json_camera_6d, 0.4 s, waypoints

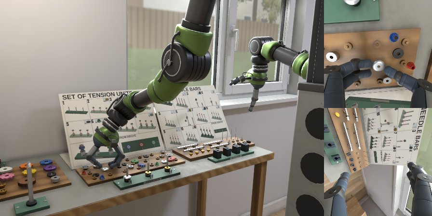R 355 -58 1242, -29 58 76, -39 -80 46, 126, tips 0 -75 146, 12 74 147, -12 74 147. L -203 216 1009, -6 98 17, -91 1 -41, 24, tips 0 21 129, 12 -20 131, -12 -20 131. Base. Camera 423, 2 -98 -19
{"right": {"position": [0.355, -0.058, 1.242], "rotation": [-0.874, 0.157, -0.459, -0.387, -0.797, 0.464], "gripper": 0.126, "thumb": [0.000, -0.075, 0.146], "index": [0.012, 0.074, 0.147], "middle": [-0.012, 0.074, 0.147]}, "left": {"position": [-0.203, 0.216, 1.009], "rotation": [0.408, 0.177, -0.896, -0.911, 0.014, -0.412], "gripper": 0.024, "thumb": [0.000, 0.021, 0.129], "index": [0.012, -0.020, 0.131], "middle": [-0.012, -0.020, 0.131]}, "base": [0.000, 0.000, 0.000]}

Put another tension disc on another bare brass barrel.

{"right": {"position": [0.354, -0.058, 1.242], "rotation": [-0.874, 0.157, -0.459, -0.387, -0.797, 0.464], "gripper": 0.126, "thumb": [0.000, -0.075, 0.146], "index": [0.012, 0.074, 0.147], "middle": [-0.012, 0.074, 0.147]}, "left": {"position": [-0.203, 0.222, 1.010], "rotation": [0.416, 0.177, -0.892, -0.907, 0.015, -0.420], "gripper": 0.024, "thumb": [0.000, 0.020, 0.129], "index": [0.012, -0.020, 0.131], "middle": [-0.012, -0.020, 0.131]}, "base": [0.000, 0.000, 0.000]}
